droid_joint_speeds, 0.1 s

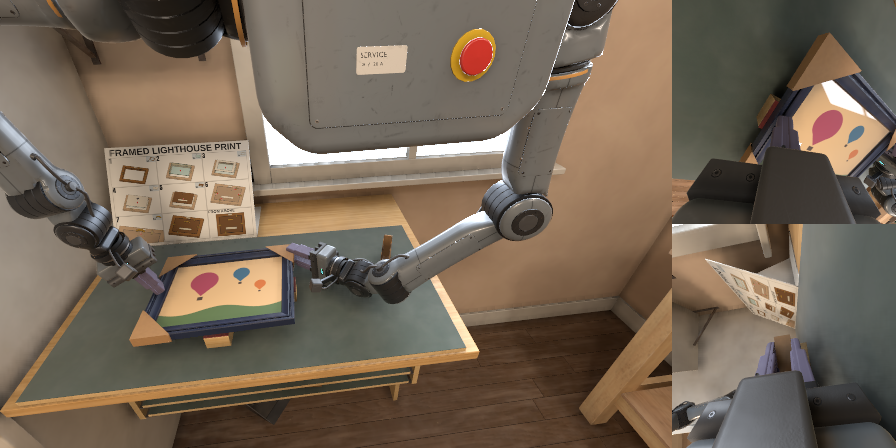R joints -3 10 -80 68 36 26 107, 258 143 62, 67 75 -2, 0 -3 -100, 21. L joints -43 99 -35 112 1 0 120, 176 457 79, 16 -27 -95, 33 -89 31, 0. Torso joints 705. Base. Camera -423 144 598, 82 -14 -55, -18 -98 -2

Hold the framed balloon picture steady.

[-0.01, 0.00, 0.01, 0.02, 0.01, -0.03, -0.01, 0.47, 0.00, 0.00, 0.00, 0.00, 0.00, 0.00, 0.00, 0.98, 0.000, 0.000, 0.000, 0.00]
